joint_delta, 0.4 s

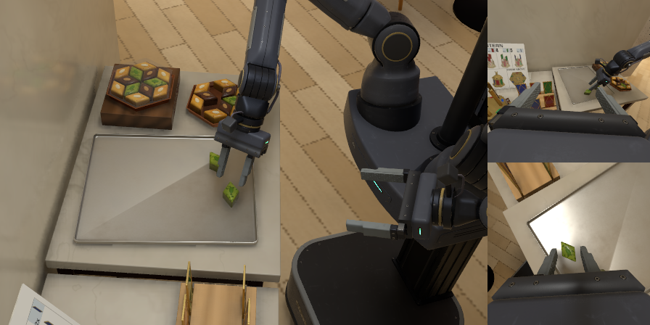R joints 21 53 46 109 98 -37 28, 500 -40 75, 31 32 -89, 71 -70 0, 45. L joints 44 -12 -1 135 72 63 49, 368 258 304, 77 -57 -29, -59 -80 2, 110. Torso joints 534. Base. Camera 806 818 1104, -25 -63 -73, -95 30 6

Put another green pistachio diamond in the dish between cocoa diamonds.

R495514496492492506492500
